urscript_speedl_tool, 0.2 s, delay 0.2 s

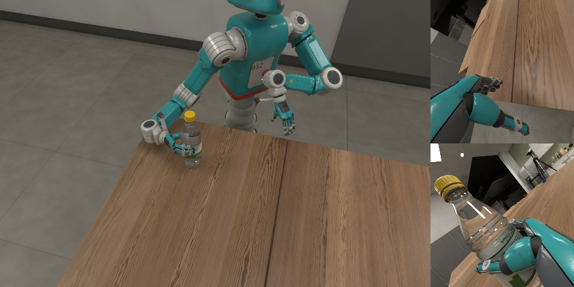R -56 725 694, 99 -16 1, -1 -8 -100, 59, tips 12 -4 82, 15 68 82, 3 63 83, -8 63 81, -18 68 68. L 236 776 816, 0 100 0, -50 0 86, 63, tips 10 8 81, 14 -69 82, 3 -70 83, -8 -70 80, -19 -69 68. Camera 832, 1 73 69, 100 -2 0

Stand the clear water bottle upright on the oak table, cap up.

speedl(in_tool([0.003, -0.003, -0.008, 0.00, 0.00, 0.00]), a=5) # right
rq_move(0) # right
set_thumb([0.001, -0.062, -0.034]) # right
set_index([-0.005, 0.067, -0.044]) # right
set_middle([-0.001, 0.078, -0.042]) # right
set_ring([0.000, 0.072, -0.035]) # right
set_little([-0.006, 0.040, -0.037]) # right
speedl(in_tool([0.000, 0.000, 0.000, 0.00, 0.00, 0.00]), a=5) # left
rq_move(0) # left
set_thumb([0.000, 0.000, 0.000]) # left
set_index([0.000, 0.000, 0.000]) # left
set_middle([0.000, 0.000, 0.000]) # left
set_ring([0.000, 0.000, 0.000]) # left
set_little([0.000, 0.000, 0.000]) # left
